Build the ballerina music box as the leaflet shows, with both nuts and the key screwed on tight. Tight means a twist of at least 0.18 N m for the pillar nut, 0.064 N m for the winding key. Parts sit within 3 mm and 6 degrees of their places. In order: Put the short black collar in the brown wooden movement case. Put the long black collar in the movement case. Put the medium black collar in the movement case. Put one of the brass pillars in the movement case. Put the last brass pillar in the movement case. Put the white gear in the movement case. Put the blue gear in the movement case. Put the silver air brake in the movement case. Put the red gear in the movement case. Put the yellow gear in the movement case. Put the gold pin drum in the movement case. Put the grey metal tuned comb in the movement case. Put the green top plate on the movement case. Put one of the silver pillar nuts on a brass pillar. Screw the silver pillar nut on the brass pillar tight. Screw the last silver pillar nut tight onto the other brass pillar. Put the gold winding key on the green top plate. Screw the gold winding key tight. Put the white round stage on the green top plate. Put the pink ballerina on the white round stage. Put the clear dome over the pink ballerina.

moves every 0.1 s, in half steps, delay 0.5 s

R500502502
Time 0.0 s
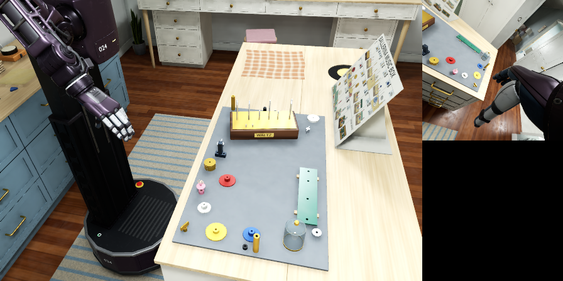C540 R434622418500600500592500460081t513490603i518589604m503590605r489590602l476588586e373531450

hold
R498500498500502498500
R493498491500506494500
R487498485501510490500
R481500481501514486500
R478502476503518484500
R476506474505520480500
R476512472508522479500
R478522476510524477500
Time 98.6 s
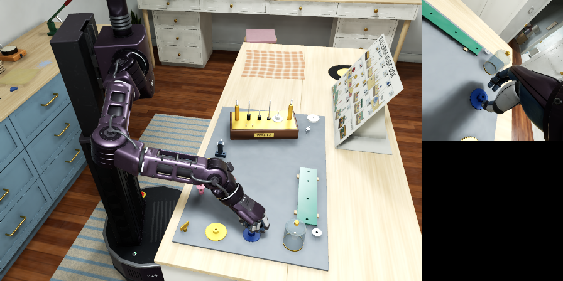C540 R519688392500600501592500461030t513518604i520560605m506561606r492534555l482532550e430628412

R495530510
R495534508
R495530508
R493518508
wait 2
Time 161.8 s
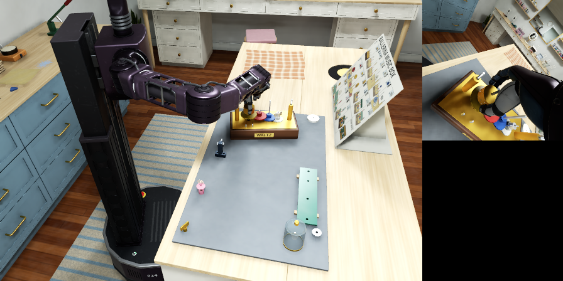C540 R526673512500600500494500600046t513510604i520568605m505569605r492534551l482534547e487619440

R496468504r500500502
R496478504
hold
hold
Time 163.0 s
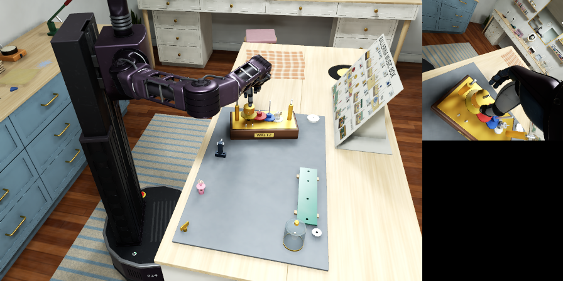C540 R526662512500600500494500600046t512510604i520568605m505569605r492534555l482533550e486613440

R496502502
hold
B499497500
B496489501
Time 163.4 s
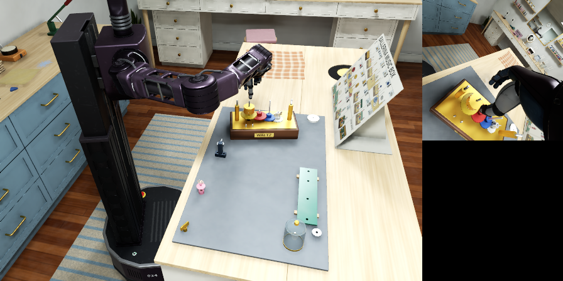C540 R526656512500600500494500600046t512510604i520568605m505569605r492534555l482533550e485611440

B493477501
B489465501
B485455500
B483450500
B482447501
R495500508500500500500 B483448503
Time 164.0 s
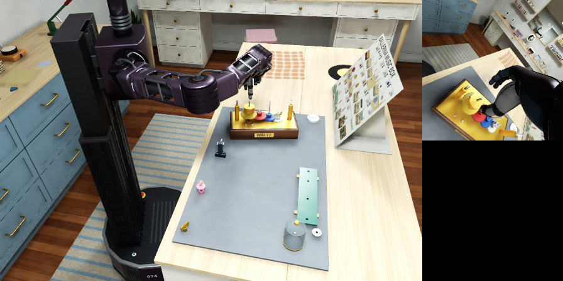C540 R525656510500600500494500600046t512510604i520568605m505569605r492534555l482533550e484611436

B485453503
B488459503
B491468503
B494479502
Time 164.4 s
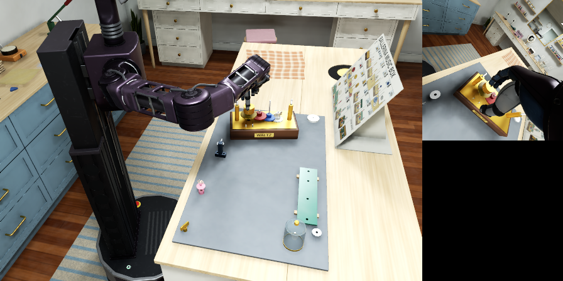C540 R521656488500600500494500600046t512510604i520568605m505569605r492534555l482533550e479611414

B497490501
hold
hold
hold
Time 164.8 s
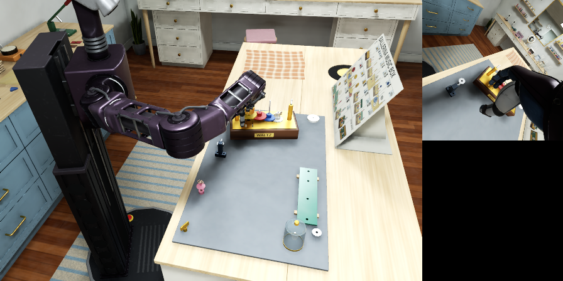C540 R515656469500600501493499600046t512510604i520568605m505569605r492534555l482533550e476611396

hold
hold
hold
hold
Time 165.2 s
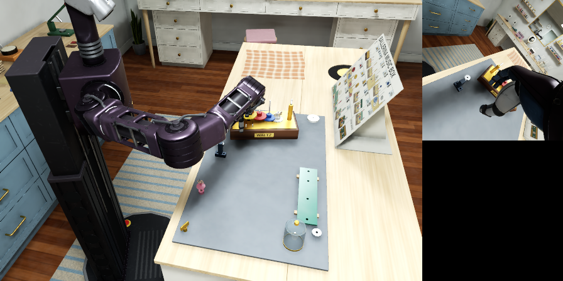C540 R515656466500600500493500600046t512510604i520568605m505569605r492534555l482533550e475611394

R496502504
hold
hold
hold
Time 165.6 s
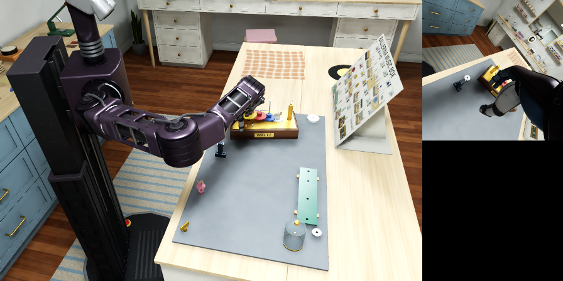C540 R515656465500600500493500600046t512510604i520568605m505569605r492534555l482533550e475611393

hold
hold
hold
hold
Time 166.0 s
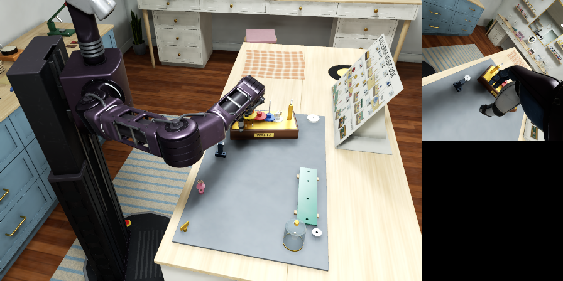C540 R515656465500600500493500600046t512510604i520568605m505569605r492534555l482533550e475611393

hold
R494504506500506500500t500511500i500495500m500489500
R492506505500514500500
R489508507500522500500t500505500i500495500m500495500
R487512507500528500500t500503500i500495500m500498500
R487514509498534500500i500495500m500499500
R485516509498538500500i499499500m500498500
R485516511500538498500t501508498i499497499m500495498r500500499l500500499
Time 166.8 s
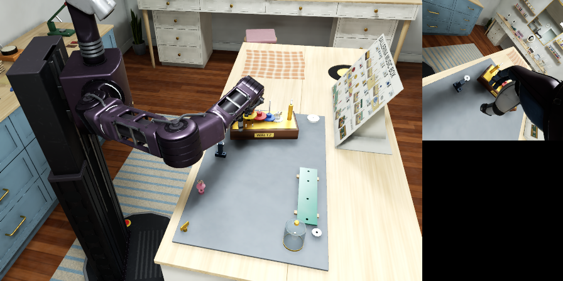C540 R514657466500600501497499600033t512517605i520565605m505561605r492534555l482533550e475611392

R485514511500536498500t500501500i500499500m500499500r499500500l501500500e489490491
R483514511500536500500m500501500r500500501e489486491
R483514511500538500500m500502501r500500501
R483516511500538500500
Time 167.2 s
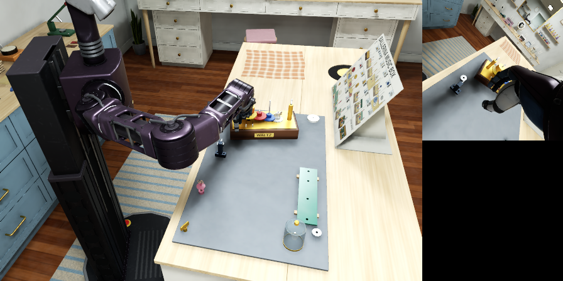C540 R512659467500600500521500598027t512520605i520560605m505559605r492534555l482533550e472609390

R485516511500538502500
R485516511500538502500
R483518511498538500500
R483516511498536500500
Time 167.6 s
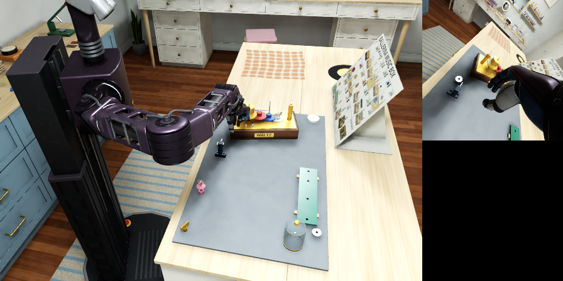C540 R510662468500600500546500589025t512521604i520559605m505558605r492534556l483533550e471606390

R485516511500538500500
R485516511500538500500e509506511
R485516511500538500500
R483516511500536500500
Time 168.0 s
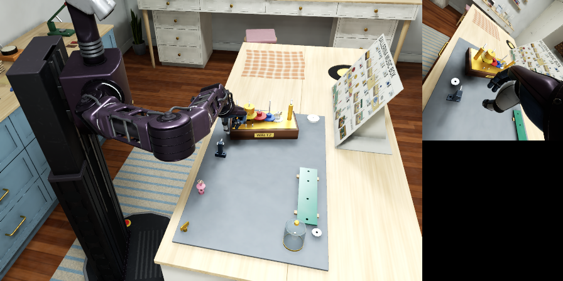C540 R508665470500600500568500574025t512521605i520559605m505558605r492534556l483533550e472605391

R485516511500536500500
R485516509500538500500
R485516511500538500500e514498525
R485516511498536500500e514482531
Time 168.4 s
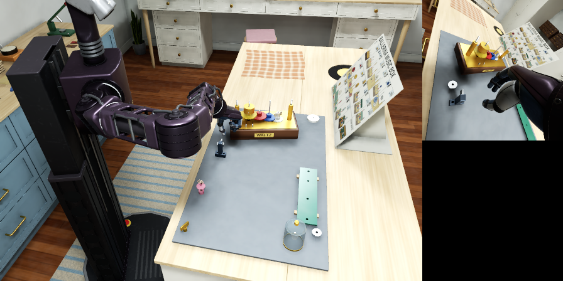C540 R506668471500600500585500553025t512521605i520559605m505558605r492534556l483533550e476606396

R485514511498536500500e512476533
R485516511500538500500e511480535
R485516511500538500500e509480537
R485516509498536500500e507480537
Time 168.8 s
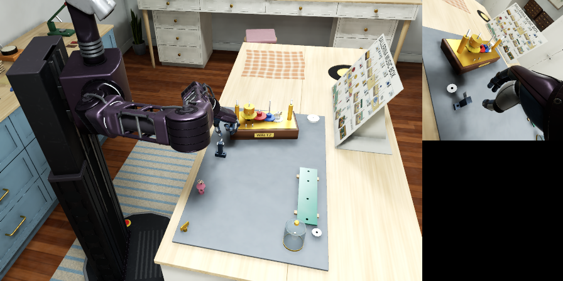C540 R503671472500600501596500528025t512521605i520559605m505558605r492534556l483533550e481607403

R485514509498536502500e505478536
R487512509500532500500e502476532
R489512507500528500500e498476526
R491508507500520500500e495480516
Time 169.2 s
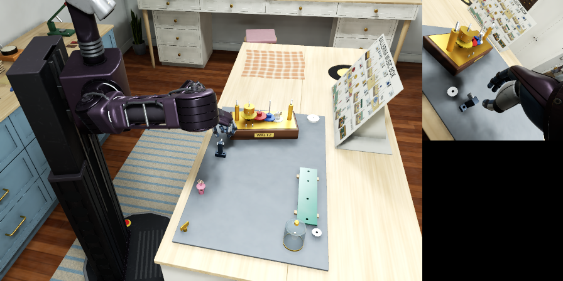C540 R501674474500600501600500502025t512521605i520559605m505558605r492534556l483533550e485602415

R494506506500512500500e494484502
hold
R496502502498502500500
hold
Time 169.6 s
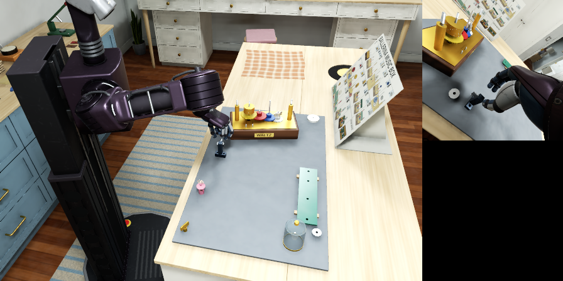C540 R499676475500600500598500479025t512521605i520559605m505558605r492534556l483533550e487597427

hold
hold
hold
hold
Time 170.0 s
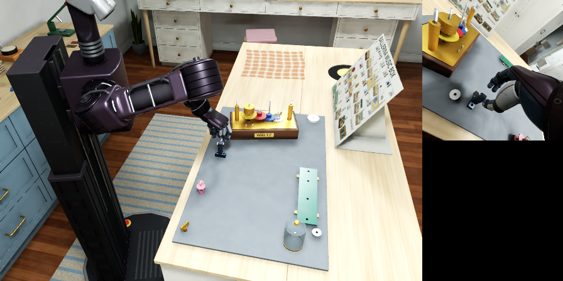C540 R498677475500600500596500473025t512521605i520559605m505558605r492534556l483533550e487595430

R500522504e501506486
R502540506e504508500
R500546506e503504510
R498540504e501502508
R496524502e500500494
Re499498480
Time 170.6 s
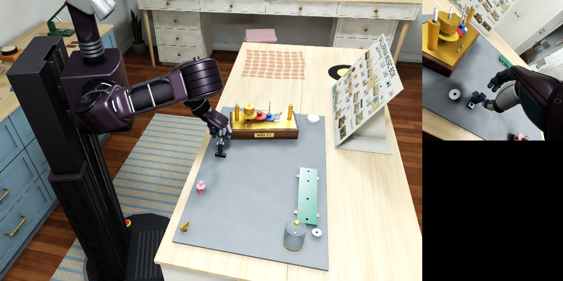C540 R499677475500600500596500473025t512521605i520559605m505558605r492534556l483533550e487595431

hold
R498502502
hold
Rt500506500i500495500m500495500
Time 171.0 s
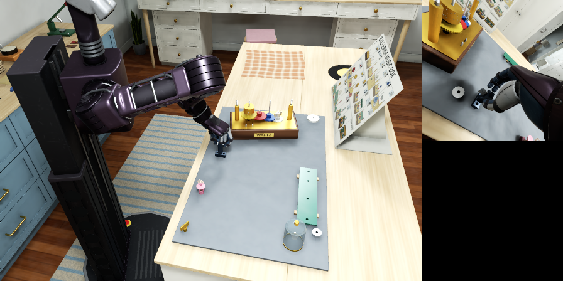C540 R499686476500600500596500473025t512521605i520559605m505558605r492534556l483533550e488597437

hold
Ri500495500m500495500
Rt500505500i500495500m500495500
Rt500505500i500495500m500495500
Rt500500499i500495500m500494500
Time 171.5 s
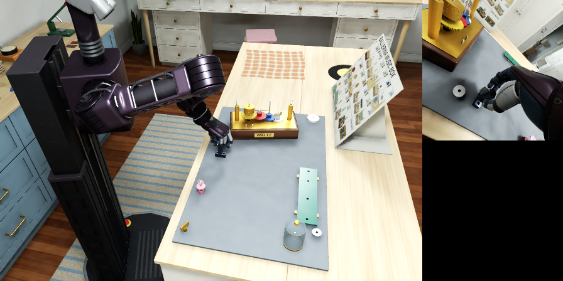C540 R499686476500600500596500473025t512521605i520558605m505558605r492534556l483533550e488597437

Rt500504499i499498500m500498499
Rt501511497i499497499m499496498r500500499l500500499
Rt502517495i499495498m499495497r500500497l500500498
Rt502517494i499493497m499493496
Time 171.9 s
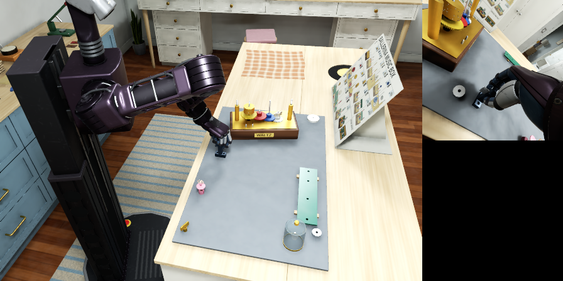C540 R499686476500600500596500473012t512527605i520552605m505551606r492534556l483533550e488597437

Rt502517494i499492497m500492496r500500497l500500498
Rl500500498
Rr500500498
Rr500500498l501500498
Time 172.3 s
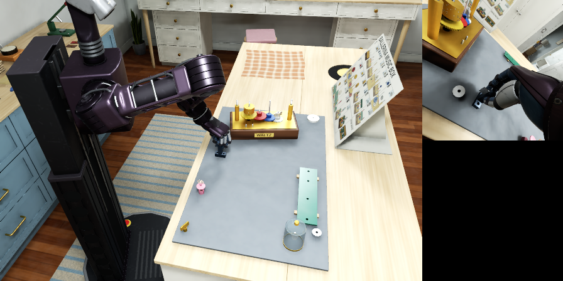C540 R499686476500600500596500473010t512528605i520551606m505550606r492534555l483533550e488597437

hold
R498498504r500500498l500500498
R498478504
R503456508
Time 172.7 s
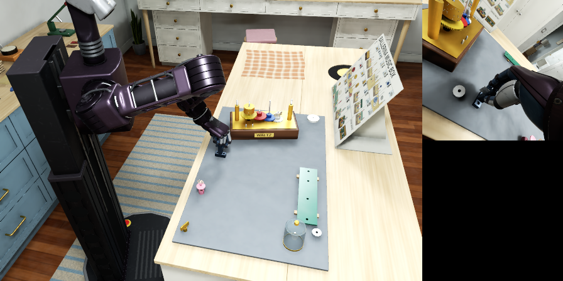C540 R499686476500600500596500473009t513529605i520551605m505550605r492534552l482533547e488597437

R520438526500494500500e474450468
R541428543500488500500t501516494r500501499l500501499e472448476
R552424556500484500500e475456480
R558422560500484500500e481468485
R560422561500484500500e485476491
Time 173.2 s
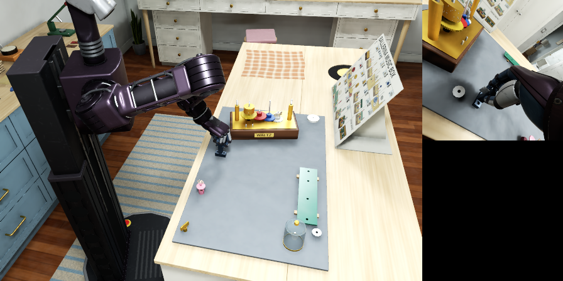C540 R499683476500600500596500473009t513529605i520551605m506550605r492533549l482533544e487593436

R560422561502484500500i498491497r499501499l500501499e495494488
R556426558502484500500e505510486
R550436552500484500500
R533464537500488498500
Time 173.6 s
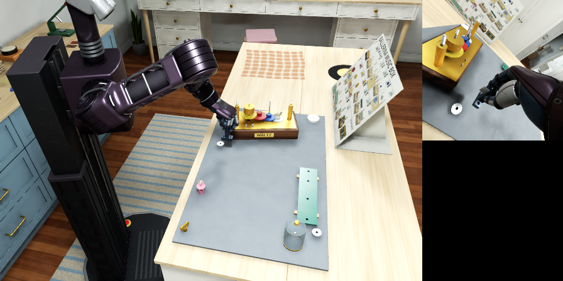C540 R508668484500600500598500482009t513529604i520551605m506550605r492534548l482534544e482583437

R518490523
R505504510500498498500
hold
hold
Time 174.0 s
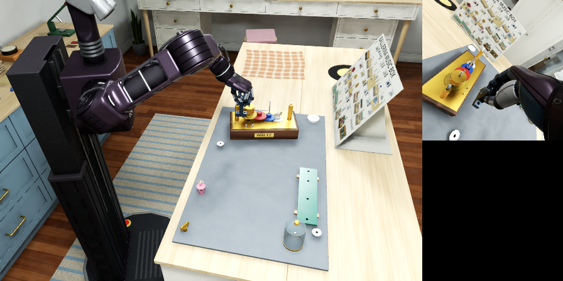C540 R521652496499600500600501493009t512529604i520550605m506550605r491535547l482535543e481582439

hold
hold
hold
hold
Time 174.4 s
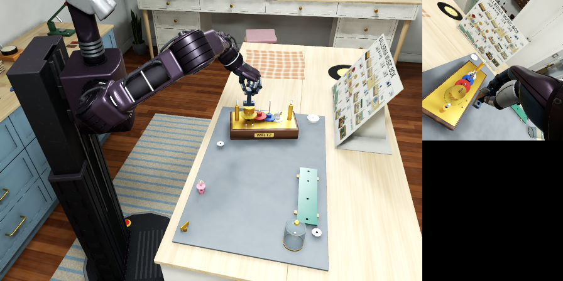C540 R525649500500600500600500497009t512529604i520550605m506550605r491535547l482535543e481583441

R500516504
R504534504
R502550504
R500558504
R496562502
R496560502e525554482
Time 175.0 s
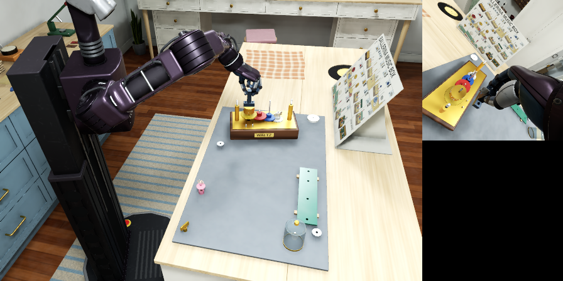C540 R525650500500600500600500497009t512529604i520550605m506550605r491535547l482535543e482584441

R496548502
R496534502
R496518504
hold
